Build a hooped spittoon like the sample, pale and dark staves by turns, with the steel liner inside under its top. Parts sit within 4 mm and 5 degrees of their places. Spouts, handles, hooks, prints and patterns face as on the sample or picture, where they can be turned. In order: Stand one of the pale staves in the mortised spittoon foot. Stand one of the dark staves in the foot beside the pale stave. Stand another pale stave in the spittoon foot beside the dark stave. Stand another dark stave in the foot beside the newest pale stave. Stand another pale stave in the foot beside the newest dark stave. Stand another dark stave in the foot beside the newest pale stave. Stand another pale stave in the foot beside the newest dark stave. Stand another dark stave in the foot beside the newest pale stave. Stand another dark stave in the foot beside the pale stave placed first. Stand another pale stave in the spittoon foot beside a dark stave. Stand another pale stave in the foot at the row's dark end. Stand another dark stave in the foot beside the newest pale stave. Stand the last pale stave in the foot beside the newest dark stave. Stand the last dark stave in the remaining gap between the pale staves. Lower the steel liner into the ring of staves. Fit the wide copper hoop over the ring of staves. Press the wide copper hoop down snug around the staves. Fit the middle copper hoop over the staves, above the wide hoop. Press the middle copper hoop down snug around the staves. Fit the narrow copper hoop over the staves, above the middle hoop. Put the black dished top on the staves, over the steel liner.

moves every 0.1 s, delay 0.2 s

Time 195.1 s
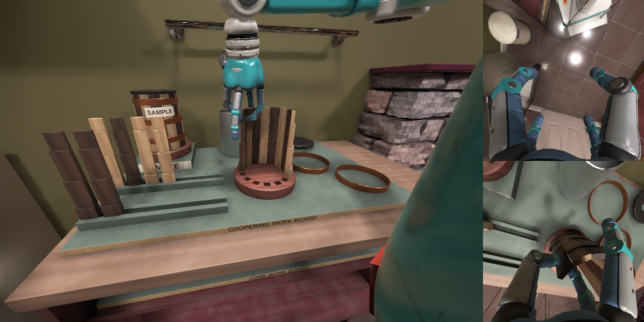C525 R504517349504596526596503473002t500492619i576500622m500508620r425500622e572460347 L396492203500600500596500471102t500558623i558500623m500442623r442500623e395447131 E454526

R501493499
R500487500i501500499m500501500r499500499
R500483500i503500499m500502500r497500499
R500481499500499500500
R498477498500497500500
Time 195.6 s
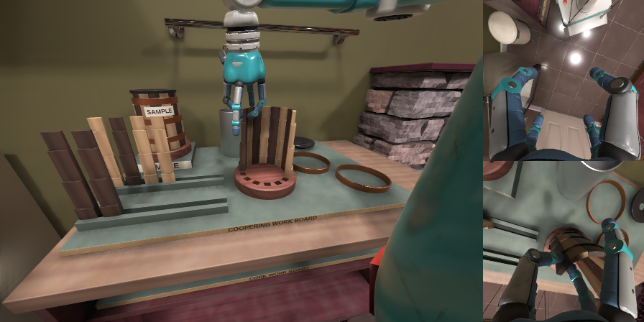C525 R504514349505597525596502472007t500490619i576500622m500511621r425500621e572459346 L396492203500600500596500471102t500558623i558500623m500442623r442500623e395447131 E454526

R494473496500495500500t500498502i505500497m500501501r495500497
R488477491500488500500t500496503i511500493m500503502r489500494
R480484486500480500500t500494503i512500492m500504502r486500492e485495502
R470493480500471500500t500495502i512500491r488500492e476497503
R462499476500464500500m500503501r493500494
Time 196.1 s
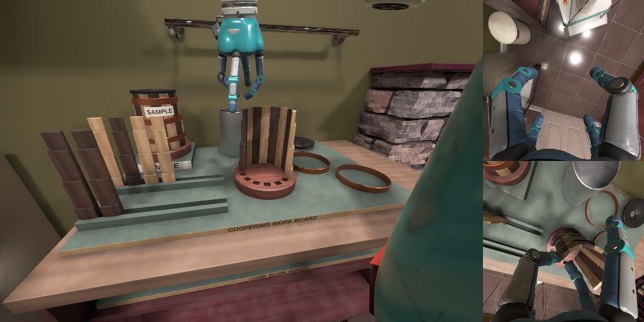C525 R500502346501597526599502486012t500488621i585500617m500513622r415500617e568455347 L396492203500600500596500471102t500558623i558500623m500442623r442500623e395447131 E454526

R457502473501459500500t500498501i506500495
R456504471501457500500r497500497
R456505471500456500500r498500498
R456505471500456500500r496500496
R455505471500456500500
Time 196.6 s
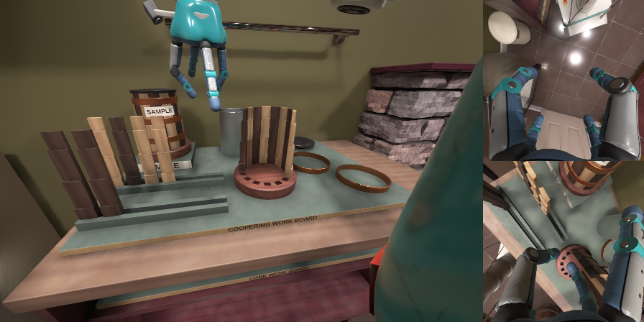C525 R478503333485597521584501554019t500483623i596500609m500516623r408500612e550458348 L396492203500600500596500471102t500558623i558500623m500442623r442500623e395447131 E454526

R455505471500456500500
R457505473500458501500
R460505475501461501500
R467504480501467501500
R475504485500475500500
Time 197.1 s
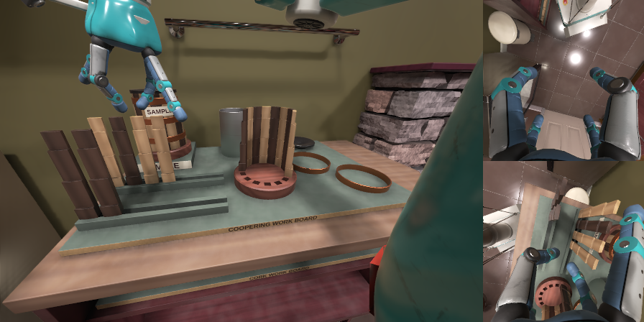C525 R453506318475597504520501598020t500483623i596500609m500517623r408500612e529464345 L396492203500600500596500471102t500558623i558500623m500442623r442500623e395447131 E454526

R484503490500484500500
R490502493500489501500
R495500497
hold
R501499500
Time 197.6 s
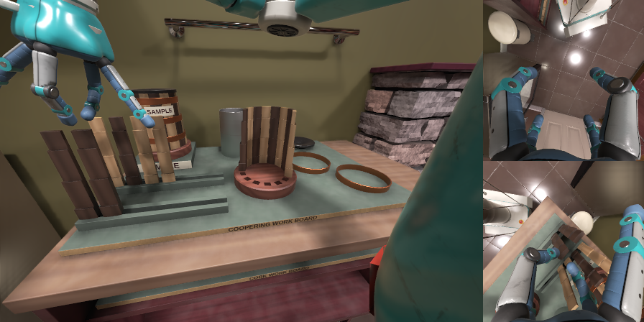C525 R442509311475597495483500599020t500483623i596500609m500517623r408500612e521467342 L396492203500600500596500471102t500558623i558500623m500442623r442500623e395447131 E454526

hold
R501500499501499500500
R501502500
R500506500500499500500
R500511500500499500500
R500514500500499500500t500504500m500497500
